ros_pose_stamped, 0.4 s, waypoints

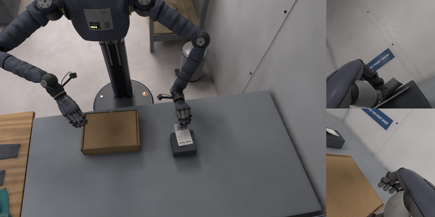R 544 -112 181, 27 23 -93, 76 54 36, 57, tips 14 11 124, 21 82 125, 4 83 125, -13 83 121, -27 86 109. L 578 375 98, 91 5 -42, -42 -3 -91, 0, tips 16 -43 123, 20 -53 125, 5 -51 125, -12 -46 120, -27 -50 110. Base. Camera 1089 205 1196, -49 7 -87, 9 100 3
right_pose: {position: {x: 0.5440, y: -0.1115, z: 0.1812}, orientation: {x: 0.448, y: 0.875, z: 0.167, w: 0.070}}
right_gripper: {position: 0.0572}
right_thumb: {thumb_x: 0.0144, thumb_y: 0.0105, thumb_z: 0.1245}
right_index: {index_x: 0.0209, index_y: 0.0825, index_z: 0.1253}
right_middle: {middle_x: 0.0037, middle_y: 0.0829, middle_z: 0.1249}
right_ring: {ring_x: -0.0127, ring_y: 0.0832, ring_z: 0.1214}
right_little: {little_x: -0.0270, little_y: 0.0857, little_z: 0.1089}
left_pose: {position: {x: 0.5775, y: 0.3749, z: 0.0982}, orientation: {x: -0.614, y: 0.577, z: -0.370, w: 0.391}}
left_gripper: {position: 0.0000}
left_thumb: {thumb_x: 0.0157, thumb_y: -0.0430, thumb_z: 0.1233}
left_index: {index_x: 0.0199, index_y: -0.0532, index_z: 0.1251}
left_middle: {middle_x: 0.0047, middle_y: -0.0514, middle_z: 0.1251}
left_ring: {ring_x: -0.0121, ring_y: -0.0461, ring_z: 0.1199}
left_little: {little_x: -0.0274, little_y: -0.0496, little_z: 0.1096}
base: {forward: 0.0000, left: 0.0000, turn_left: 0.000}

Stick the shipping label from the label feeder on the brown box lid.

right_pose: {position: {x: 0.5440, y: -0.1117, z: 0.1813}, orientation: {x: 0.454, y: 0.872, z: 0.167, w: 0.071}}
right_gripper: {position: 0.0566}
right_thumb: {thumb_x: 0.0145, thumb_y: 0.0103, thumb_z: 0.1245}
right_index: {index_x: 0.0208, index_y: 0.0833, index_z: 0.1253}
right_middle: {middle_x: 0.0037, middle_y: 0.0826, middle_z: 0.1250}
right_ring: {ring_x: -0.0127, ring_y: 0.0833, ring_z: 0.1214}
left_pose: {position: {x: 0.5754, y: 0.3749, z: 0.1058}, orientation: {x: -0.612, y: 0.580, z: -0.370, w: 0.389}}
left_gripper: {position: 0.0004}
left_thumb: {thumb_x: 0.0189, thumb_y: -0.0708, thumb_z: 0.1087}
left_index: {index_x: 0.0195, index_y: -0.0356, index_z: 0.1176}
left_middle: {middle_x: 0.0050, middle_y: -0.0424, middle_z: 0.1198}
left_ring: {ring_x: -0.0118, ring_y: -0.0451, ring_z: 0.1194}
left_little: {little_x: -0.0271, little_y: -0.0503, little_z: 0.1095}
base: {forward: 0.0000, left: 0.0000, turn_left: -0.001}
